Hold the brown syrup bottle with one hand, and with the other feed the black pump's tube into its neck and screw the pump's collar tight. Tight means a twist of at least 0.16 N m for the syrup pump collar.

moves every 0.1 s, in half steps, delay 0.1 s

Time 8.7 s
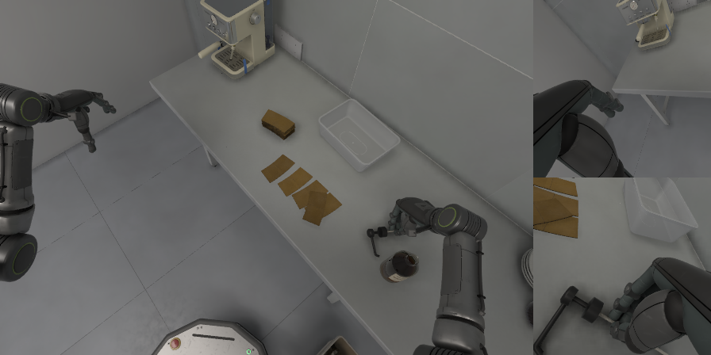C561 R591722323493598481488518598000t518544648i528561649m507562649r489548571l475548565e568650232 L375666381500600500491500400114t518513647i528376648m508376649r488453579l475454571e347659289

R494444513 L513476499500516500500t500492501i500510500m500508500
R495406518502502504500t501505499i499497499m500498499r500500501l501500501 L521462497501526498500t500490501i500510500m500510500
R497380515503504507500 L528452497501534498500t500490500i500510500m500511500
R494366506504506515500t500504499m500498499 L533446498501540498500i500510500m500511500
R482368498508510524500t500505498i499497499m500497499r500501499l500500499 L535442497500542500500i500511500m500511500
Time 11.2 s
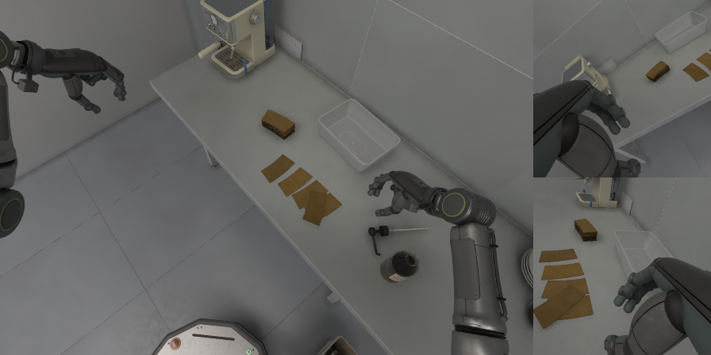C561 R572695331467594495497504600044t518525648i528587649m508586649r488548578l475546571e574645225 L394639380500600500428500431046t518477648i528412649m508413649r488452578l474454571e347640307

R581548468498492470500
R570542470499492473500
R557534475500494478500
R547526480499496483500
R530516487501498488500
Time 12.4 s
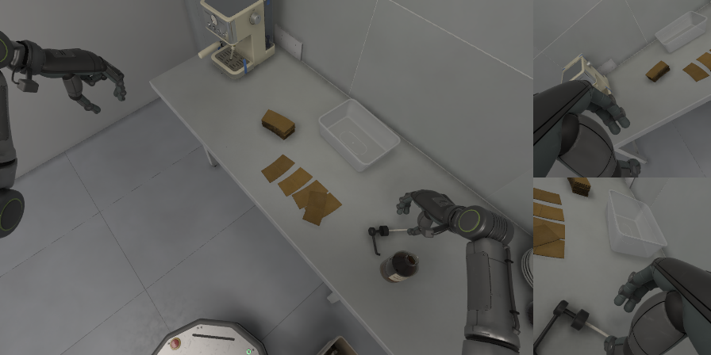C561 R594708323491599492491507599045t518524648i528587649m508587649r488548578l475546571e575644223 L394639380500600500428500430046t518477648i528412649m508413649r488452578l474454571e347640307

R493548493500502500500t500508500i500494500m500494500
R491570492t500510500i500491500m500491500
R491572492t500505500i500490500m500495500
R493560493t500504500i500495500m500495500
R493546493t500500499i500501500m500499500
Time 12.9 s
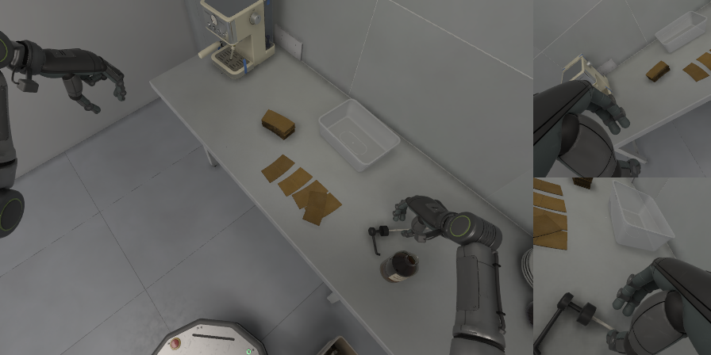C561 R593717323491599492492507599027t518533648i528578649m507579649r488548578l475546571e572648224 L394639380500600500428500430046t518477648i528412649m508413649r488452578l474454571e347640307

R494528494t500506498i499499499m500497499
Rt500501500i500499500m500499500
Ri500499500
Rt500506498i500497499m500497499r500500498l500501498
Rt501516496i499492498m500492498r500500496l501500497
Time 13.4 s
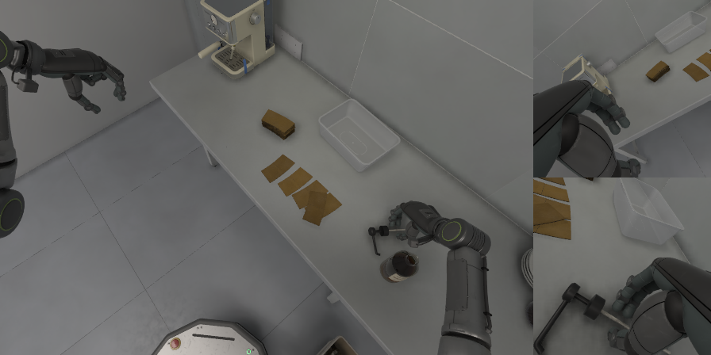C561 R592723322491599493492507599022t518536648i528576649m507576648r488548578l475546571e569651225 L394639380500600500428500430046t518477648i528412649m508413649r488452578l474454571e347640307

R498498499t502518495i499491498m500491497l501501497
Rt501508498i499496499m500495499r500500497l501501497
Rt501507498i499496499m499496499r500500497l501501497
Rr500500497
Rt500507498i500494499m500495499r500501497l500500497
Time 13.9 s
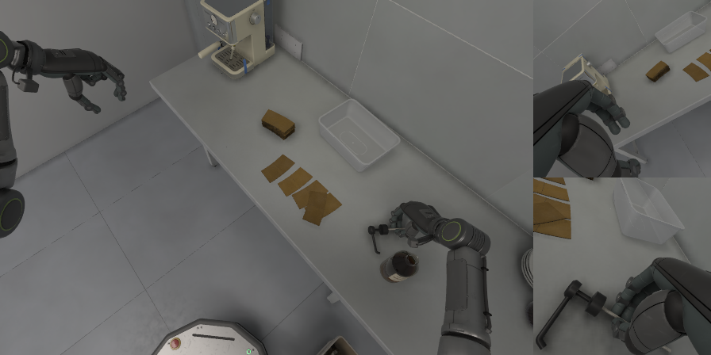C561 R592724322491599492492507599002t519549644i527569647m507569647r489548573l475548566e569651225 L394639380500600500428500431046t518477648i528412649m508413649r488452578l474454571e347640307

Rt500508497m500495498r500501497
Ri500494499m500494498r499501497l500500497
Rt501510497i499494498r499501497l500501498
Rl500501498
Ri499493498m500494498r500501498l500501499
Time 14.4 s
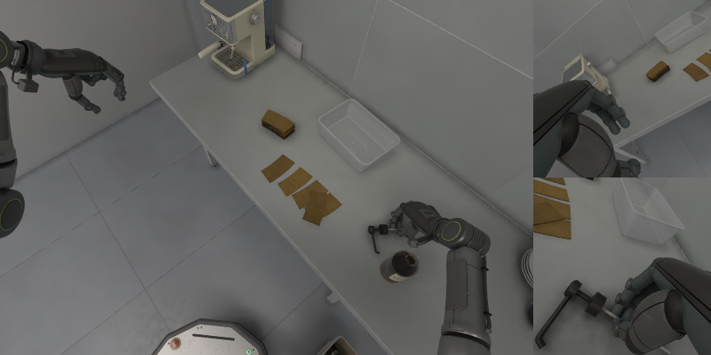C561 R592724322491599492492507599000t519549645i528568648m507567647r488549568l475548562e569651225 L394639380500600500428500431046t518477648i528412649m508413649r488452578l474454571e347640307

Rt501511496r500502499l500501499
R498494499r500502499
R497472505t500512496i499493498m499493498
R495444511
R498406513501500503500
R501384510501502506500t501514495i498491497m500493497
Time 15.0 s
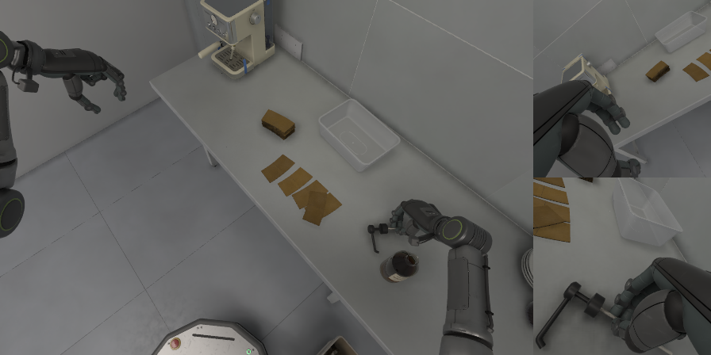C561 R592720323491599492492507599000t519549646i528567648m507566648r488551567l474550561e570650225 L394639381500600500428500430046t518477648i528412649m508413649r488452578l474454571e347640307

R501406506
R500444500
R498480499
hold
hold
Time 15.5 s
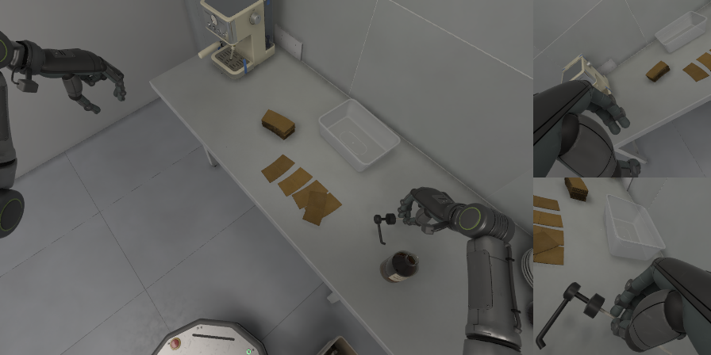C561 R592705324489599493493506600000t519549646i527567649m508566648r488551567l474550561e576643223 L394639380500600500428500430046t518477648i528412649m508413649r488452578l474454571e347640307

hold
R494474498501500506500 L504494498500504500500
R491454499501500513500 L513490499500508500500
R488438499502500516500 L524484499500512500500
R482434502501502520500 L531480501500514500500
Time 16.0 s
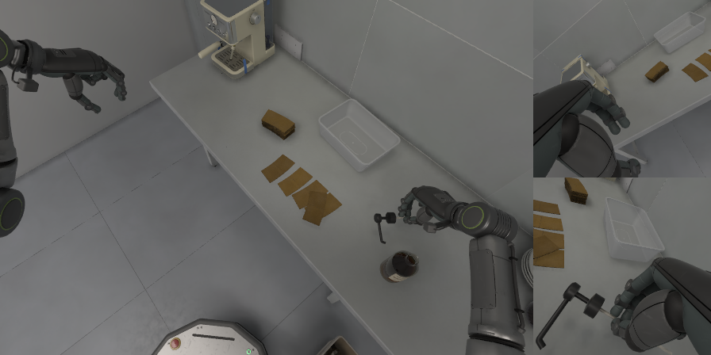C561 R592703325486599493492506600000t519549646i527567649m508566648r488551567l474550561e577642223 L394639381500600500427500432046t518477648i528412649m508413649r488452578l474454571e347640307

R454440515502502526500 L535476502500518500500
R422446530503504531500 L537476503500520500500
R392454544503504535500 L541476503500522500500
R378460551503504538500 L544476503501522498500
R374464553503504538500 L545476504501522498500
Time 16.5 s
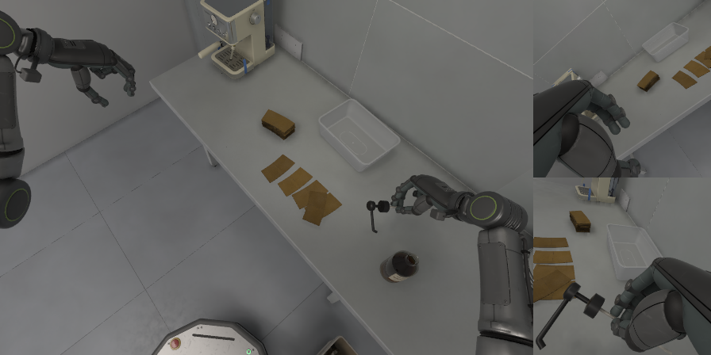C561 R583692328471596495493503600000t519549646i527567649m508566648r488551567l474550561e578639224 L401635381500600500420500440046t518477648i528412649m508413649r488452578l474454571e353635311

R373466555503504538500 L545476504500522500500
R371466554503506538500 L547478502500522500500
R371468554503506538500 L548480500500522500500
R370468555503506538500 L547482502501522498500
R370468555505504539500 L548484503501522498500
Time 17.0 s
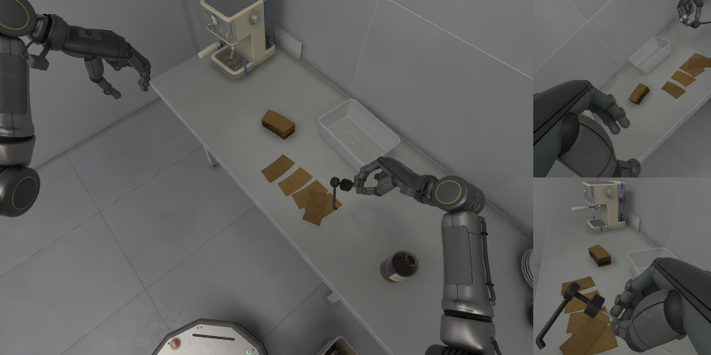C561 R554684341444583499497500600000t519549646i527566649m508566648r488551567l474550561e570647232 L412631383500600500411499455046t518476648i528412649m508413649r488452578l474454571e361629315

R368468554505504539500 L548486503501522498500
R368468554503506538500 L548488503500522500500
R369470552503506538500 L548488503500522500500
R369468552503506538500 L551490503500522500500
R369470552505504539500 L551492503501522498500
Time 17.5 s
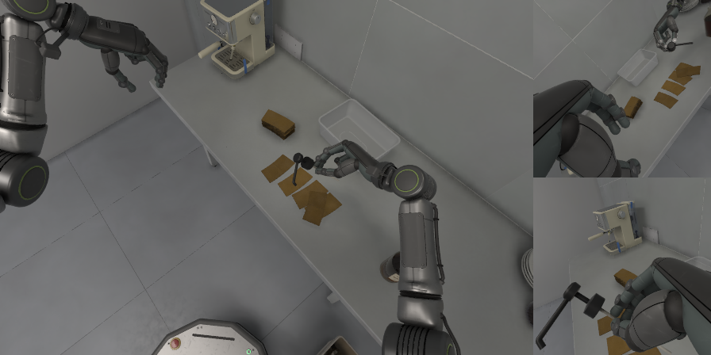C561 R527678352424565503501497600000t519549646i527566649m508566648r488551567l474550561e558656241 L422628384500600500405500470046t518476648i528412649m508413649r488452578l474454571e369623318

R368470554505504539500 L548494503501522498500
R368470554503506538500 L547496502501522498500
R368470554503506538500 L544496503500520500500
R368472554503506538500 L542496502500520500500
R365470555503506538500 L542496502500518500500
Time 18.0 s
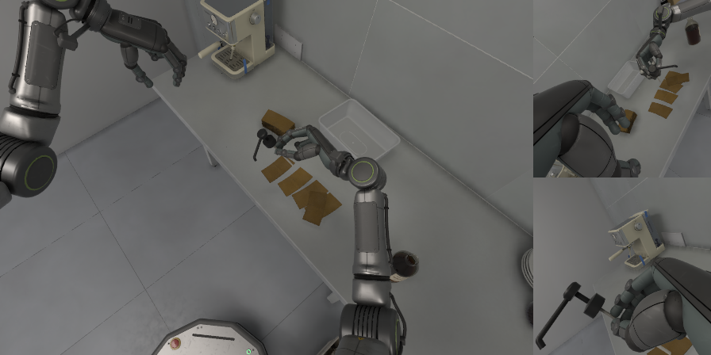C561 R499671364409542507505495600000t519549646i527566649m508566648r488551567l474550561e540664250 L433628385500600500401500485046t518476648i528412649m508413649r488452578l474454571e376616320

R365470555503506538500 L538496501501516498500
R366470553503506538500 L533498500501514498500
R366470553505506537500 L532498499501514498500
R370472551503506535500 L529498500500514500500
R380474547502506533500 L527498499502512501500
